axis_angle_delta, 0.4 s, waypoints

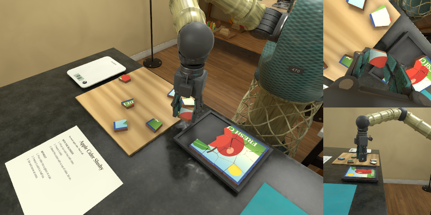R 776 -216 69, 1 0 -100, -25 97 0, 48. Camera 1183 5 505, -58 -46 -68, -62 78 0

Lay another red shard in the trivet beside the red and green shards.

position: 0.7 4.6 0.1; rotation: 0.01 -0.01 1.00 35.5; gripper: 4.4
